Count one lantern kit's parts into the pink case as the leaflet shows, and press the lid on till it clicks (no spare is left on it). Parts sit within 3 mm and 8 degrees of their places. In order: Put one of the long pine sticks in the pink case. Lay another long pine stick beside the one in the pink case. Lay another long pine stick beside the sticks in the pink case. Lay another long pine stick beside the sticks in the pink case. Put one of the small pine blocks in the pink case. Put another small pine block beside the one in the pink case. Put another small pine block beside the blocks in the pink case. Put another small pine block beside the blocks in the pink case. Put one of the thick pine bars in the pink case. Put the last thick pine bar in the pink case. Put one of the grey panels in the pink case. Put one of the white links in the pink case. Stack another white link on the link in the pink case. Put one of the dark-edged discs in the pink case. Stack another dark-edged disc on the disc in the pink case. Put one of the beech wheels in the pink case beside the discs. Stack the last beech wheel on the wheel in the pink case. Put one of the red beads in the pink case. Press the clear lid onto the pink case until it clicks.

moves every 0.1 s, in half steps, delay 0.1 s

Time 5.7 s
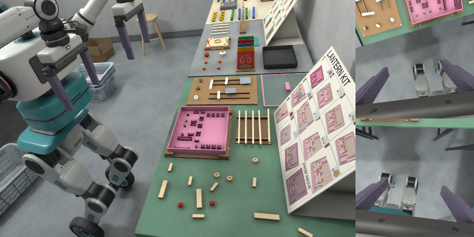C539 R415601412500600500469500405128e369546354 L453595473500600500469500405128e433541544

hold
B503500501
B512500503
B525500506
B537500508
B547500510
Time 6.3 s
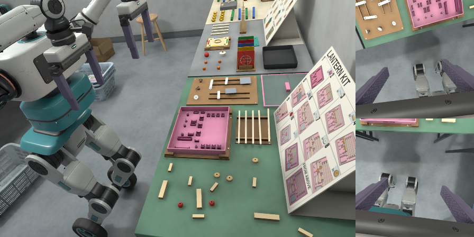C539 R425601411500600500470500404128e380546351 L462595471500600500470500404128e441541542

B555501513
B560501514
B563501515
B564501515
B562501515
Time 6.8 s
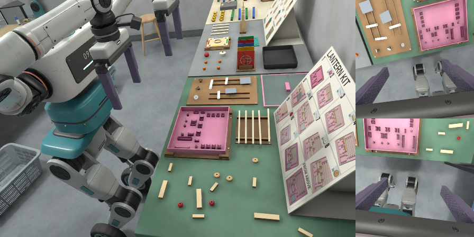C539 R463601405500600500476500403128e418546344 L497595468500600500476500403128e469541538

B558501513
B551501512
B542500510
B532500508
B521500505
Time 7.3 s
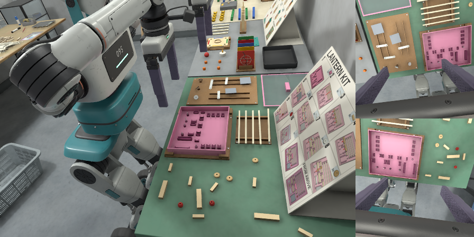C539 R487601403500600500480500402128e448546340 L519596467500600500480500402128e491541536

B509500502
hold
hold
B501500500 E497506
E488526
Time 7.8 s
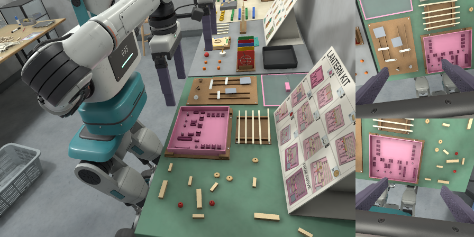C539 R489601403500600500480500402128e451546339 L520595467500600500480500402128e493541536

E477548
E472557
E478545
hold
hold
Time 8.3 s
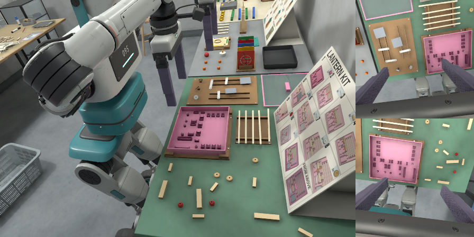C539 R490601403500600500480500402128e451546339 L521595467500600500480500402128e493541535

hold
hold
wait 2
R516500509500510500460 L513500514500488500460
R536500517500520500460 L526500528500476500460
R550500525500528500460 L534500538500468500460
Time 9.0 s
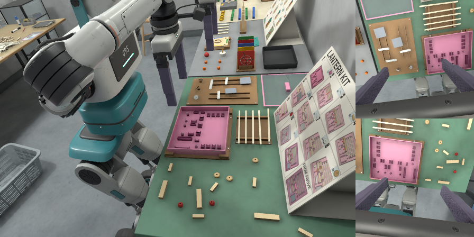C539 R492601404500600500475500403128e454545342 L523595469500600500486500401127e493542537

R556504528500534500460 L536502540500464500460
R552518524500536500460 L536508538500462500462
R543534520500536500460 L531518535500462500500
R534548516500536498460e518504517 L526532528500462500500e497506515
R527558513502536498460e515506513 L521544522500462500500
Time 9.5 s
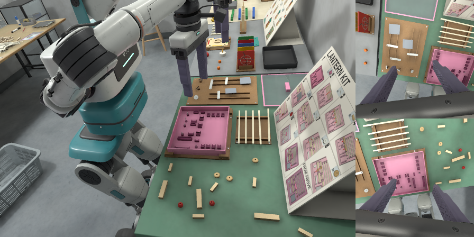C539 R505606410499600500446499416080e462545350 L532598479500600500521500402065e492544542

R525562511502536498460 L518548519500464500500
R525562511500536498466 L518550519502464500500
R525562513500534500500 L516552519502462500500
R525562511500534500500 L516552519500462498500
R525562511500536500500 L518550519500462498500
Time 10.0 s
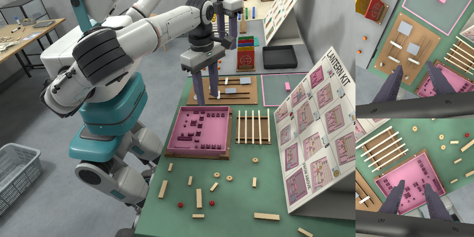C539 R512623414499600500421499439036e468549354 L536612484500600500554500416058e493549545

R525562511502536498500 L518548519500464500500
R525562511502536498500e522514520 L518550519500464500500e504512507
R527560513500536498500 L520546520500462500500e502510508
R532548518500536500500 L526530529500462500500e500510508
R541538521500536500500 L534514538500464500500e498508511
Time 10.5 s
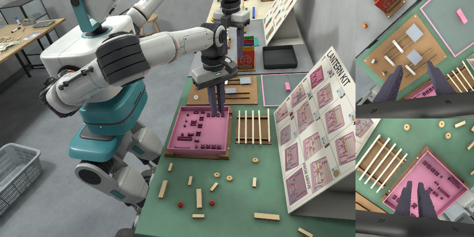C539 R519640417500600500405500470014e475554361 L542625490500600500580500440058e494552547

R549524523500534498500 L537510542500464498500
R554518526500534498500 L536516540500462498500
R554528526502536498500 L534526536500462500500e508526509
R547540521502536498500 L528534529500464500500e510530508
R529544515500530500500 L518540519500466500500
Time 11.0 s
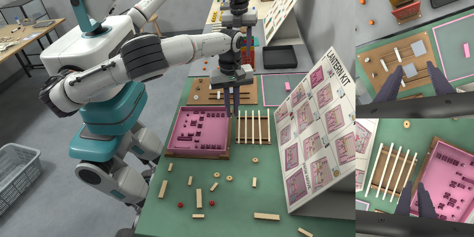C539 R534649424500600500400500507014e482561373 L552631501499600500597500475058e495557550

R514538507500522498500 L510538510500472498500
R505522503500512498500 L503524504502484500500
R502508500 L500508500
hold
hold
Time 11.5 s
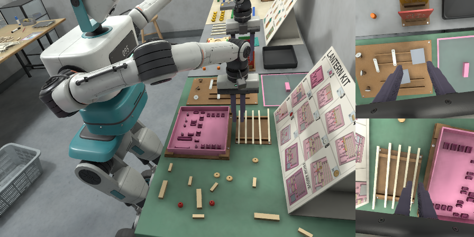C539 R536655425500600500402500517014e484564376 L553636502500600500599500488058e496559550

R500520502
R502538502
R502538500500502500500
R502526500
R500514500
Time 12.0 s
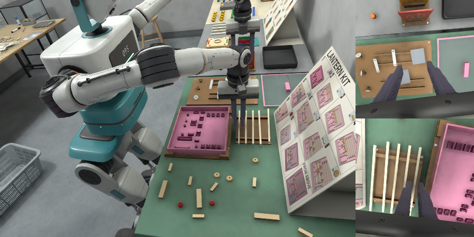C539 R536661425500600500402500518014e485568376 L553636502500600500599500488058e496559550

hold
hold
R500498500500500500486
hold
R500500500
hold
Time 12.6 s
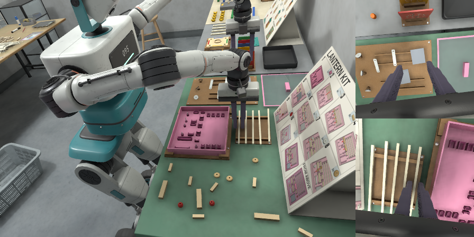C539 R536662425500600500402500518005e485568376 L553636502500600500599500488058e496559550

R500498500
R500484500
R496468499
R471458500
R444458503
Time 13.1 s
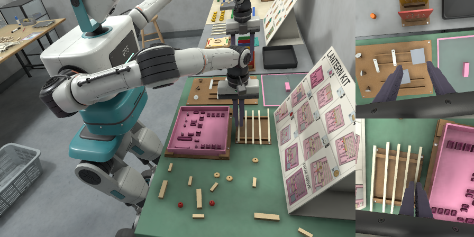C539 R535658425500600500402500518004e484564374 L553636502500600500599500488058e496559550

R421470503e474450471
R409488502e472454471
R407502502e474464472
R413508501500502502500e480474480
R437514500
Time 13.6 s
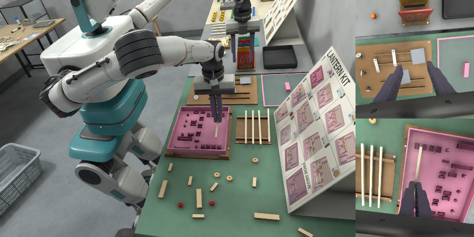C539 R513653426501600500402501518004e477553367 L553636502500600500599500488058e496559550

R462518501
R482514502
hold
hold
hold
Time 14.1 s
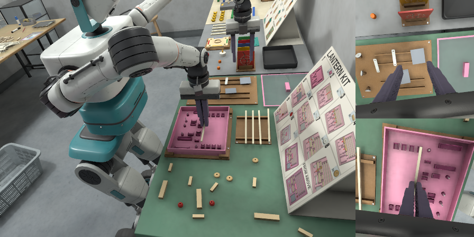C539 R505656426500600500402500519004e476552367 L553636502500600500599500488058e496559550

R500516500
R500530500
R502530500
R502522500500500500510
R500512500500500500505
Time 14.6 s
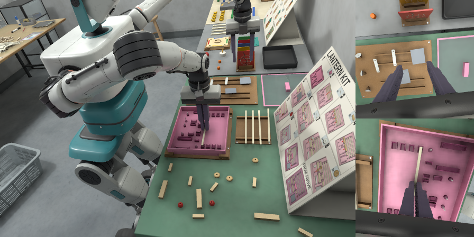C539 R505662426500600500402500519004e478556367 L553636502500600500599500488058e496559550

hold
hold
hold
hold
R500496500
R500480500
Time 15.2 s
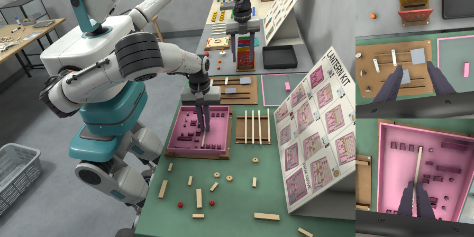C539 R505662426500600500402500519009e478556367 L553636502500600500599500488058e496559550

R506462501500500500505
R536456499
R571460496
R593476496e516518519
R603492496e525530532
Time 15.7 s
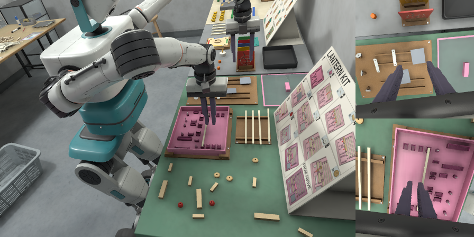C539 R519652425500600500402500519014e479556369 L553636502500600500599500488058e496559550

R605500496e528540537
R599506495500498498500e526544540
R575512495e521538535
R549516499e513528526
R524510499
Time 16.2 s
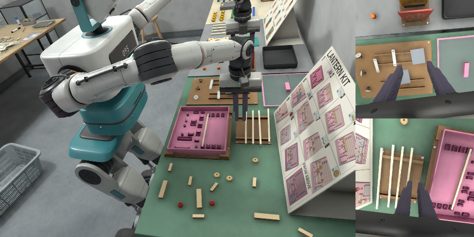C539 R540654424499600500402499518014e485566378 L553636502500600500599500488058e496559550

R508504498
R502500500
hold
R500504500
R500520500
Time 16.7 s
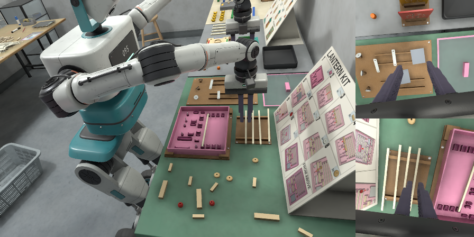C539 R542655424500600500402500518014e485567379 L553636502500600500599500488058e496559550

R500536500
R500536500
R502524500
R500512500
hold
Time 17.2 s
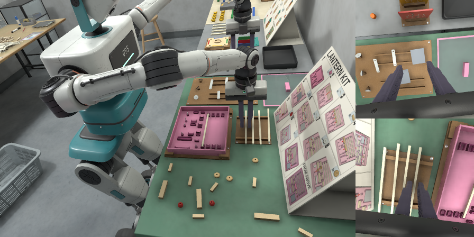C539 R542662424500600500402500518014e486571379 L553636502500600500599500488058e496559550

hold
R500500500500500500486
R500500500
hold
hold
hold
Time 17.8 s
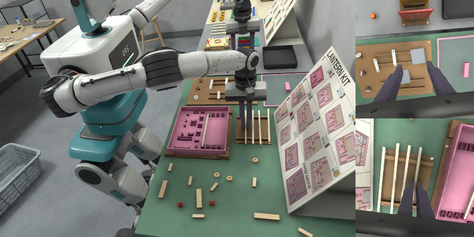C539 R542662424500600500402500518004e486571379 L553636502500600500599500488058e496559550

hold
R500496500
R500482500
R496466499
R469458500
R442460503
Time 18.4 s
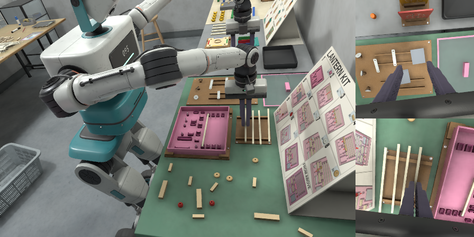C539 R539656424500600500402501518004e485566377 L553636502500600500599500488058e496559550

R419472504
R405488503500502502500e472454463
R403502503e473460469
R411508503e477468476
R435514503
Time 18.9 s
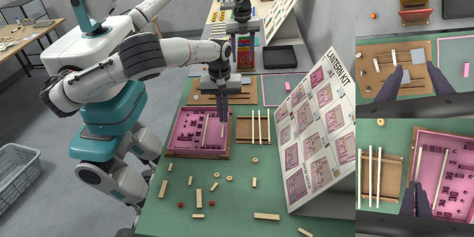C539 R518653425501600500402501519004e478554368 L553636502500600500599500488058e496559550

R460518502
R480514500
hold
hold
hold
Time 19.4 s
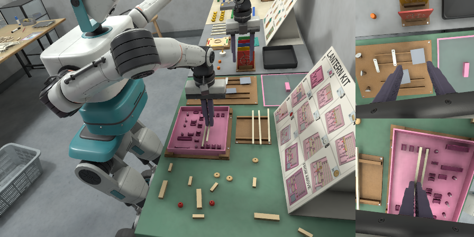C539 R510655425500600500402500519004e477554367 L553636502500600500599500488058e496559550

R500516500
R500532500
R502534500
R502522500500500500510
R500510500500500500505
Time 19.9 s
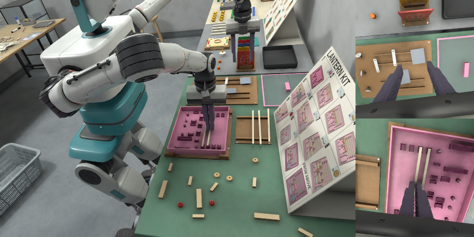C539 R510662425500600500402500519004e479557368 L553636502500600500599500488058e496559550

R498504500
hold
hold
hold
R500496500
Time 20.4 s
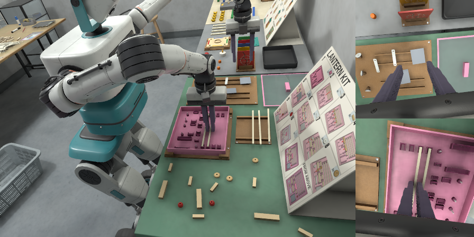C539 R510662425500600500402500519009e479557368 L553636502500600500599500488058e496559550

R502480500
R508462500500500500505
R538454499
R575460495
R597476495
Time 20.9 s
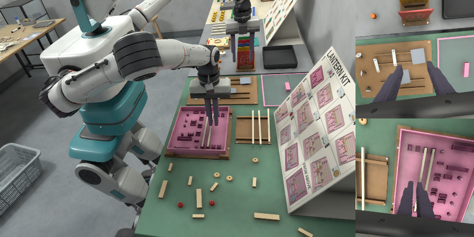C539 R518653424500600500402500519014e479556368 L553636502500600500599500488058e496559550

R605492496
R607500495e528540548
R603506494500502498500e525542554
R578512495
R552516496
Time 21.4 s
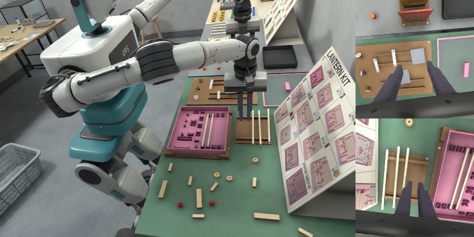C539 R544653423499600500402499520014e486568380 L553637502500600500599500488058e496559550

R526512499
hold
R502500500
hold
R502504500
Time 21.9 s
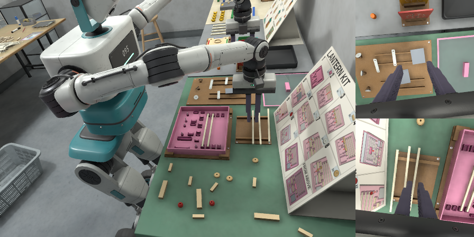C539 R548655423500600500402500520014e487570383 L553636502500600500599500488058e496559550

R500520500
R500536500
R500534500
R500524500
R500512500
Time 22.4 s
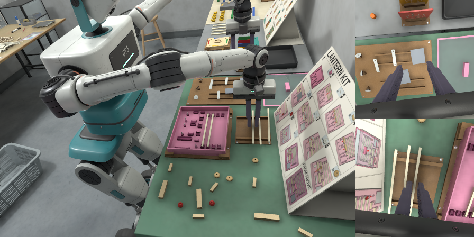C539 R548661423500600500402500520014e488574383 L553636502500600500599500488058e496559550

hold
hold
R500500500500500500486
hold
hold
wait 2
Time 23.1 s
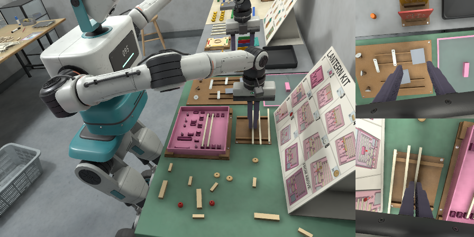C539 R548662423500600500402500520004e488574383 L553636502500600500599500488058e496559550

hold
R500498500
R500482500
R494466501
R468458502
R437458502
R415472503
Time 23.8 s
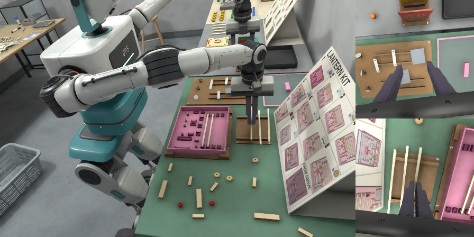C539 R543655423501600499402501520004e485566377 L553636502500600500599500488058e496559550

R403490503500498502500e470448453
R401502503
R407506502
R429514502
R455520501
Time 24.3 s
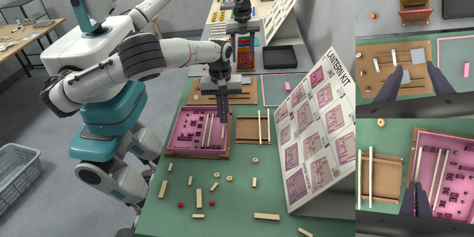C539 R519653424501600500402501519004e478555367 L553636502500600500599500488058e496559550

R480514502
hold
R500500500
hold
R500504500
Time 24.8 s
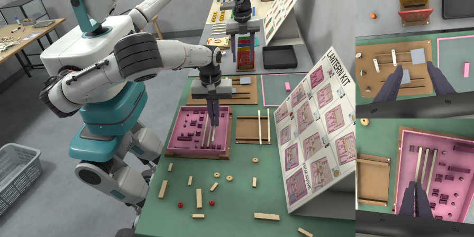C539 R515655424500600500402500519004e478556367 L553636502500600500599500488058e496559550

R500518500
R500530498
R500530498
R500522500500500500510
R500512500500500500505
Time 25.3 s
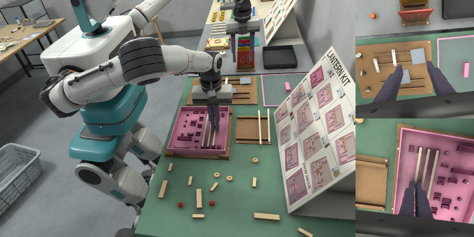C539 R515661424500600500402500519004e480559368 L553636502500600500599500488058e496559550

hold
hold
hold
hold
R500498500
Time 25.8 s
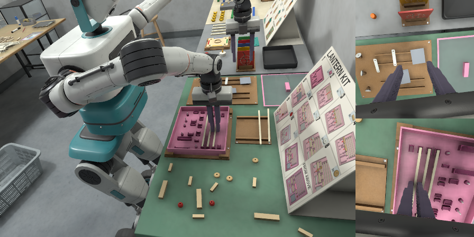C539 R514662424500600500402500519009e480559368 L553636502500600500599500488058e496559550

R500484500
R504470501500500500505
R524460499
R550456496e500492510
R573468496e510506520
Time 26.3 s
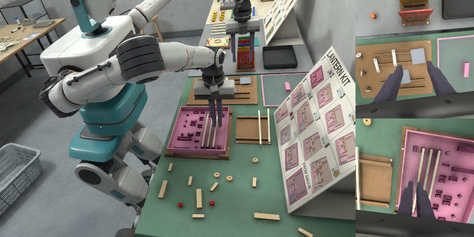C539 R520654423500600500402500519010e479557368 L553636502500600500599500488058e496559550

R587486497e520528529
R593498496e526540540
R593502494e523540544
R589504495
R583506496
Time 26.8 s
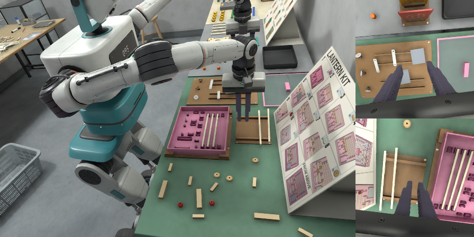C539 R544652422499600500402499519014e486567379 L553636502500600501599500488058e496559550

R563512498
R538514499
R518510498
R508504498
hold
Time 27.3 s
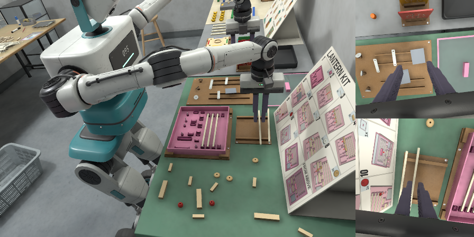C539 R554655422499600500402499519014e488575388 L553636502500600500599500488058e496559550

hold
R500520500
R500536500
R500536500
R502524500
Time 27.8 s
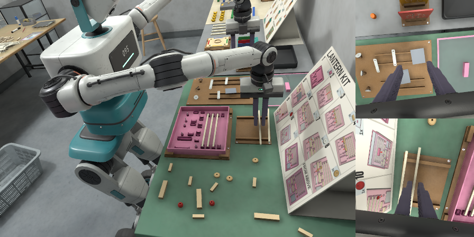C539 R554660422500600500402500519014e489578388 L553636502500600500599500488058e496559550

R500512500
hold
hold
R500500500502500498486
hold
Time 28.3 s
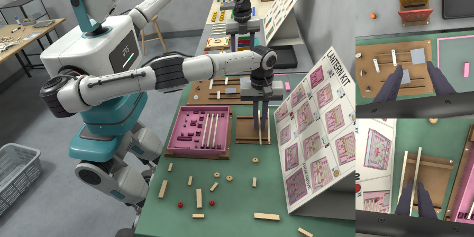C539 R554662422500600500402500519014e489578387 L553636502500600500599500488058e496559550

R500500500500500500500
hold
hold
hold
R500496500
R500482500
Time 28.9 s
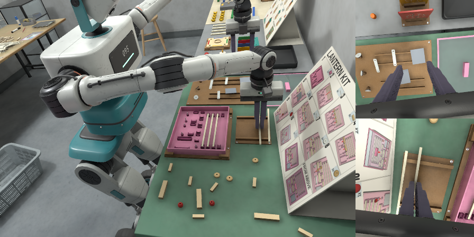C539 R554662422500600500402500519004e489578387 L553636502500600500599500488058e496559550

R494464501
R467456500
R435460503
R411474503e473434438
R399490504e471440445
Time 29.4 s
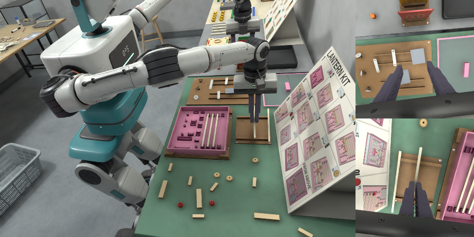C539 R544653422502600500402502519004e484565377 L553636502500600500599500488058e496559550

R397502504
R403508503
R427516502
R455520501
R480514500
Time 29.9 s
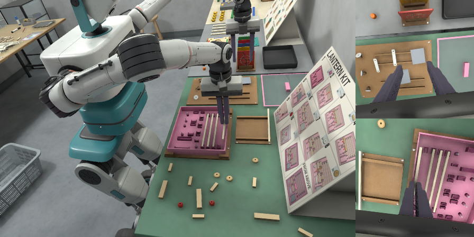C539 R521654423501600500402501519004e479557368 L553636502500600500599500488058e496559550

hold
hold
R500500502
hold
hold
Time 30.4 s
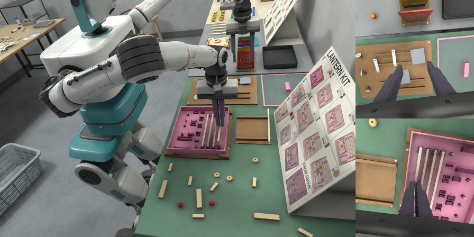C539 R519656423500600500402500519004e479557367 L553636502500600500599500488058e496559550

R500516500
R500532500
R502534500
R502524498500500500510
R500510498500500500505
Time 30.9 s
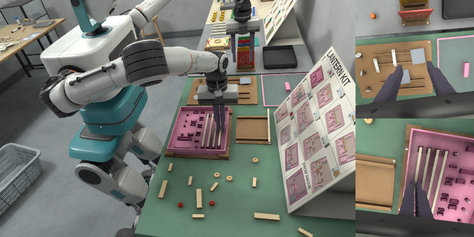C539 R519662423500600500402500519004e481560368 L553636502500600500599500488058e496559550

hold
hold
R498498500
R500482500
R497462495500500500511
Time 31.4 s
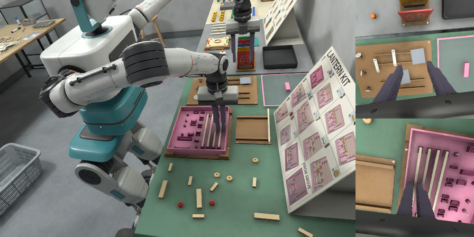C539 R519660423500600500402500519009e480560368 L553636502500600500599500488058e496559550

R482454469
R465460438e458462443
R453476418500502500500
R447490408
R446498405
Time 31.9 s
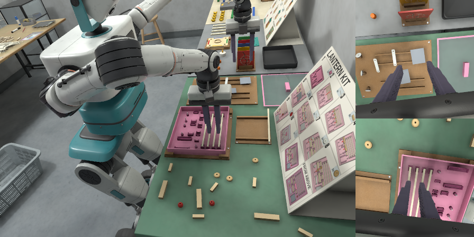C539 R510652406501600500402501520020e469552352 L553636502500600500599500488058e496559550

R447500405e431516410
R445502405e426538404
R445502405e419544410
R447504407e415548421
R452508414e415552433
